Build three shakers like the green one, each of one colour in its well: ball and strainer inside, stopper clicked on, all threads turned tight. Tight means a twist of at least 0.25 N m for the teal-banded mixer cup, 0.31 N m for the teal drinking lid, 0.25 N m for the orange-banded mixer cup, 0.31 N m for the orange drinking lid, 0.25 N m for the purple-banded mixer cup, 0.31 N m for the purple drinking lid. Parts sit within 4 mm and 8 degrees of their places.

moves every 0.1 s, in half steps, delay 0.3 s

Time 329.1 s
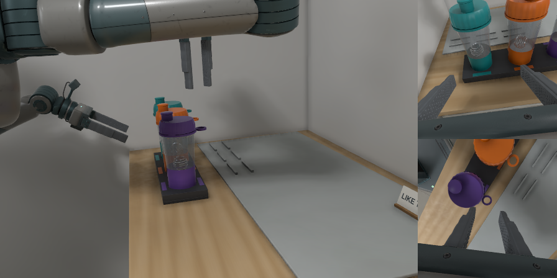C515 R495533510499600500583501556046e530488436 L434574561585550514516500401128e295564559

done
